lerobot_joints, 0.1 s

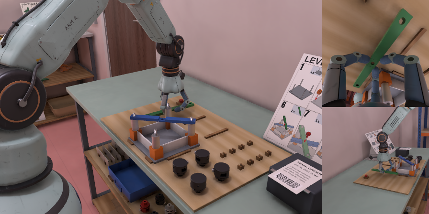R joints -4 40 90 -1 41 113, 530 41 38, 0 0 -100, -32 -95 0, 25, tips 0 -22 133, 17 10 132, -17 10 132. Torso joints 244. Base. Camera -223 -582 517, 67 60 -42, 66 -75 -3
{"j1.pos": -4.2, "j2.pos": 39.7, "j3.pos": 89.8, "j4.pos": -1.0, "j5.pos": 41.3, "j6.pos": 113.4, "grip.pos": 17, "thumb_x.pos": 0.0, "thumb_y.pos": -22.2, "thumb_z.pos": 132.8, "index_x.pos": 16.8, "index_y.pos": 10.1, "index_z.pos": 131.9, "middle_x.pos": -16.6, "middle_y.pos": 10.0, "middle_z.pos": 131.8, "t1.pos": 244.3, "forward.pos": 0.0, "left.pos": 0.0, "turn_left.pos": 0.0}

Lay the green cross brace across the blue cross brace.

{"j1.pos": -4.2, "j2.pos": 39.1, "j3.pos": 89.8, "j4.pos": -1.0, "j5.pos": 41.9, "j6.pos": 112.4, "grip.pos": 7, "thumb_x.pos": 0.0, "thumb_y.pos": -17.4, "thumb_z.pos": 130.6, "index_x.pos": 15.8, "index_y.pos": 6.5, "index_z.pos": 130.6, "middle_x.pos": -16.3, "middle_y.pos": 6.5, "middle_z.pos": 130.7, "t1.pos": 244.3, "forward.pos": -0.1, "left.pos": 0.0, "turn_left.pos": 0.0}
